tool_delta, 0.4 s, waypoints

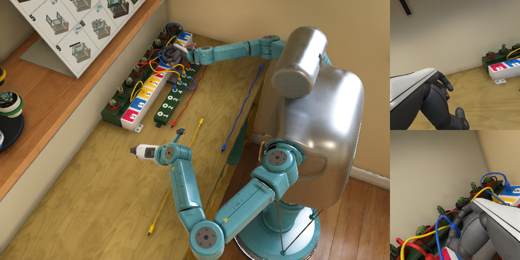R -154 1151 1237, -89 36 -27, -28 4 96, 1, tips 18 36 106, 19 58 108, 7 45 62. L -166 1096 677, -6 91 40, 99 10 -8, 28, tips 16 -17 107, 16 -77 107, 7 -44 74. Base. Camera 2035, 0 81 58, 100 0 0

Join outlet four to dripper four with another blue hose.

R495501504500500500499t501509496i501491494m500499499 L500500500500500500499t500500499i500500500 B501500500
